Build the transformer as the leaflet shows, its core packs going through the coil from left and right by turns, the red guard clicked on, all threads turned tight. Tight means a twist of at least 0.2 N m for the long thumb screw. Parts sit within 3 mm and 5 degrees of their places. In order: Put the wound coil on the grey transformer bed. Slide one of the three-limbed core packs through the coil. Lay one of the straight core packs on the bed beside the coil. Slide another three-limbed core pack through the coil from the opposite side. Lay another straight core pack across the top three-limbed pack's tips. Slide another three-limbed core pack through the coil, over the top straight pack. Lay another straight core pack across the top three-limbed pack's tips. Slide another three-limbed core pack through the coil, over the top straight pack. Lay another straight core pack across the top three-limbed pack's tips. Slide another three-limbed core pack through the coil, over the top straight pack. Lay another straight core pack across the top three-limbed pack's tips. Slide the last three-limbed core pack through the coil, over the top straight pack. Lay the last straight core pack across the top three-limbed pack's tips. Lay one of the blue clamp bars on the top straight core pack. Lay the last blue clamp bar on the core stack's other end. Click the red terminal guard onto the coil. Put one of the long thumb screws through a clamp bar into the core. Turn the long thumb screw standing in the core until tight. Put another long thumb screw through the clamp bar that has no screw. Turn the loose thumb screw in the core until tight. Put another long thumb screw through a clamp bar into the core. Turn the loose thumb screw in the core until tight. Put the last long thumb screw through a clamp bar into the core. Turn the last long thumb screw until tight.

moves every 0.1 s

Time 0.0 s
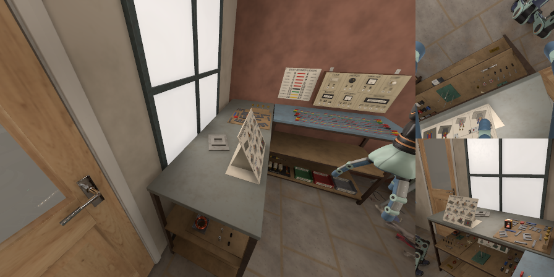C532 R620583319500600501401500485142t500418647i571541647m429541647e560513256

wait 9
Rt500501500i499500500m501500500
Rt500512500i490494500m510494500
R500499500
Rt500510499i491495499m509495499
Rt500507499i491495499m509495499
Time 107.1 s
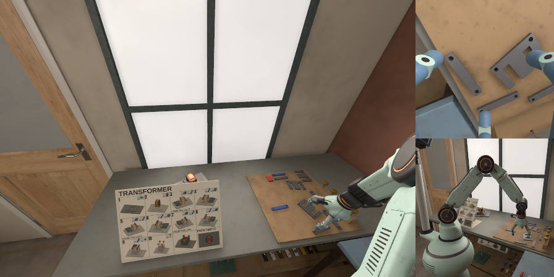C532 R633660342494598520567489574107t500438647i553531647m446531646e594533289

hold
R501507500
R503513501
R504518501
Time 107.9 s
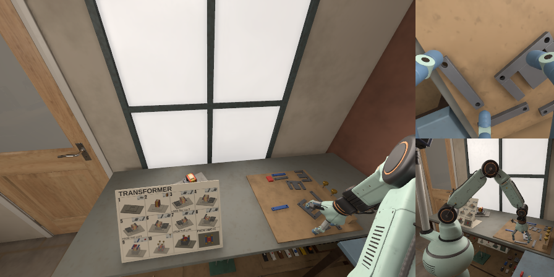C532 R634671342494598520566489574107t500438647i553531647m446531646e599540294

R500508500t500505500i496498500m506497500
R500504500t500511500i491494500m511494500
R500502500i491494500m511494500
Rt500509500i491494500m511493501
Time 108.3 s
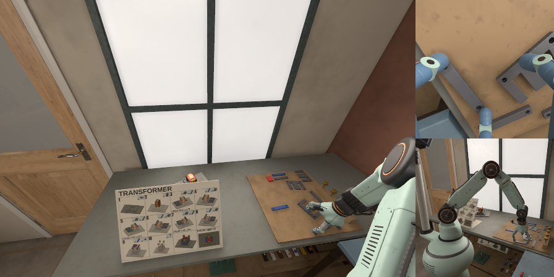C532 R634672342494598519566490574092t500445647i545526647m453529646e600541295

R500501501t500507500i490494500m500499501
R500502501t500495500i490494500
Rt500501500i495498499m507494500
Rt500511499i488493497m518488498
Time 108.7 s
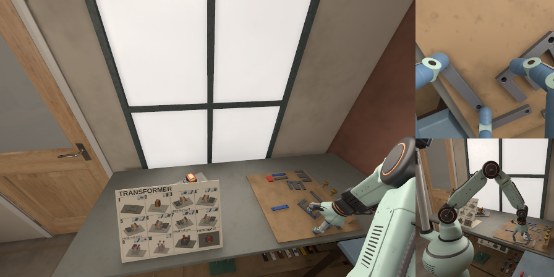C532 R635672342494598519566489574084t500445647i536520647m454528647e600541295

R499502500t500518498i483490494m525484495
hold
Ri492496497
R500502501i498499500m518480496
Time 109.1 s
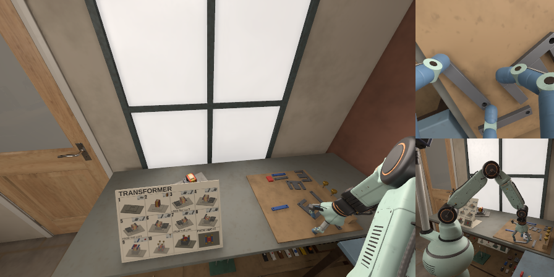C532 R634672342493598519566490574069t500446646i520512641m462533646e600541295

hold
hold
R500495500
R498487501
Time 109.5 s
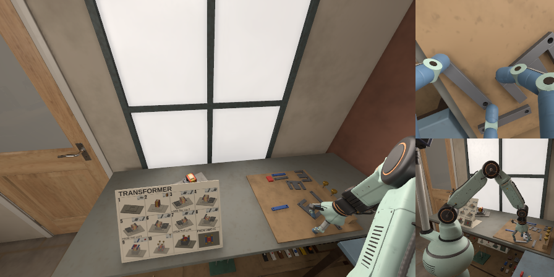C532 R634672342493598519566490574069t500446646i520512642m463534646e600541294

R492480504501501500500
R485477507500503500500
R474480512499506500500
R462486517499508500500
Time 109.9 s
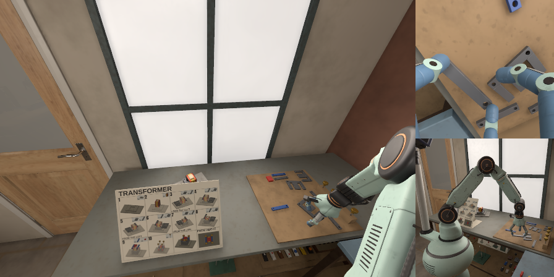C532 R627663345494598520570490571069t500446646i520512642m464534646e592535292

R454492522499510500500
R451495524499512500500
R450497524499514501500
R449497524499515501500
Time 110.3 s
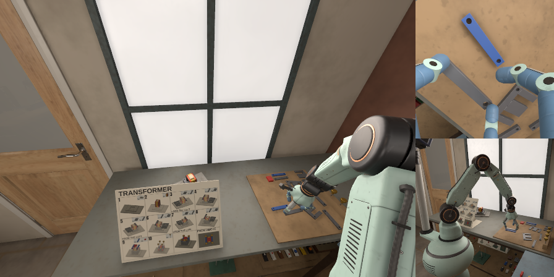C532 R603660356498598519583491555069t500446646i520512642m464534646e579531296

R450497523499515500500
R449498524499516500500
R449498524499517501500
R449498524500518501500
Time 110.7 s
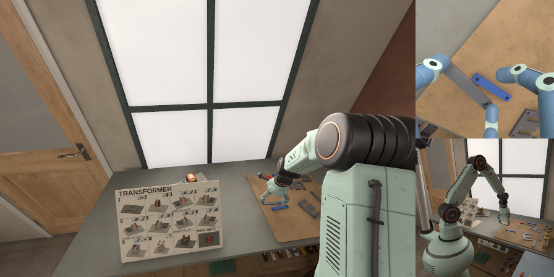C532 R580659366502599517594492533069t500446646i520512642m464534646e567531300

R450497524500518500500
R449497524500518500500
R450497524500518500500
R449498525501518500500
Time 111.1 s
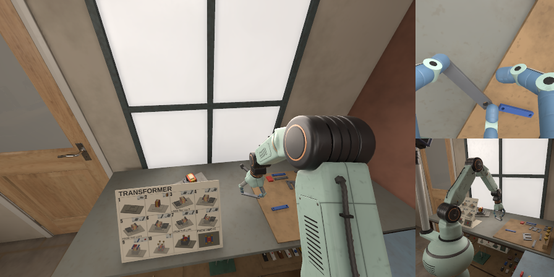C532 R558658377508599515599491506069t500446646i520512642m464534646e554534305

R449498524501518500500
R449498524501518500500
R449497525501517500500
R449497525502517500500
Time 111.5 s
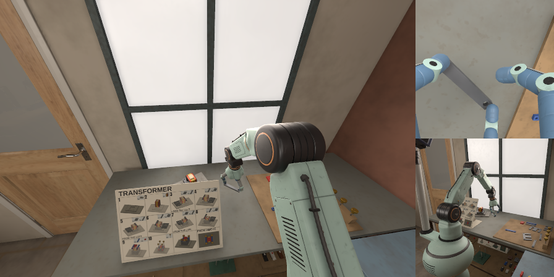C532 R535657387512598514597491480069t500446646i520512642m464534646e542540310

R450498524502516500500
R449498524502515500500
R449498524502514500500
R449498524502514500500
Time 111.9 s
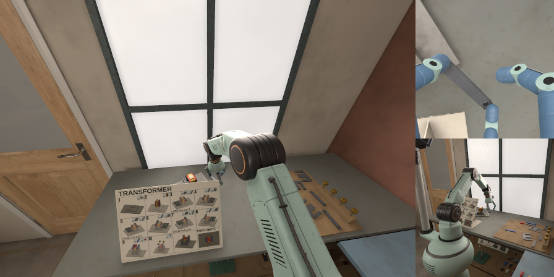C532 R512656397516598513590491457068t500446646i520512642m464534646e530551316

R451500522502512500500
R454503519501510500500
R460507513501508500500
R468511507502506500500
